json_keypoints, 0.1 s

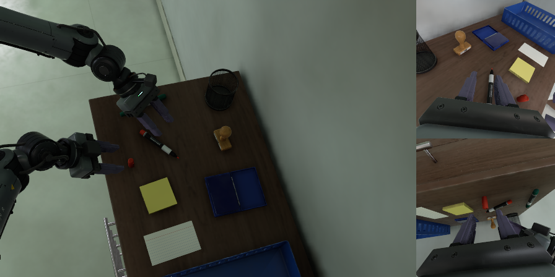R 366 -54 76, 73 0 -69, 0 100 0, 46. L 502 10 76, 49 -62 -61, -78 -62 0, 40. Camera 354 -448 1106, 22 35 -91, 95 -28 13
{"right": {"points": [278.5, -53.3, 158.0, 365.7, -86.7, 75.6, 365.9, -20.6, 75.5]}, "left": {"points": [443.4, 83.8, 150.0, 478.6, -9.0, 76.2, 525.5, 28.1, 76.2]}}

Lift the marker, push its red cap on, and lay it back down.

{"right": {"points": [290.9, -52.9, 144.0, 378.1, -86.2, 61.6, 378.2, -20.1, 61.5]}, "left": {"points": [443.5, 84.0, 150.1, 478.8, -8.8, 76.2, 525.7, 28.3, 76.3]}}
